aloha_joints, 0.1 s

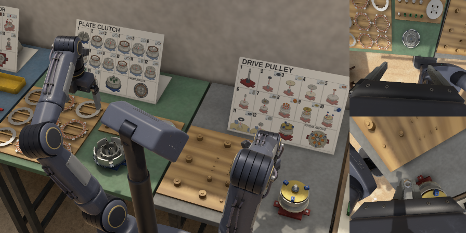R joints -68 14 -70 118 -7 56 -62, 353 -224 116, 0 1 -100, 90 -43 0, 18. L joints -15 -5 -21 75 -23 107 -13, 322 391 357, 0 0 -100, 0 -100 0, 110. Torso joints 476. Base. Camera -654 -397 1432, 65 30 -70, 37 -93 -6
[-0.263, -0.091, -0.360, 1.304, -0.398, 1.865, -0.224, 1.00, -1.182, 0.251, -1.214, 2.062, -0.128, 0.986, -1.075, 0.17, 0.476, 0.000, 0.000, 0.000]

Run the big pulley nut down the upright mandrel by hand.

[-0.263, -0.091, -0.360, 1.304, -0.399, 1.865, -0.224, 1.00, -1.090, 0.204, -1.222, 1.944, -0.177, 1.093, -1.211, 0.00, 0.476, 0.000, 0.000, 0.000]
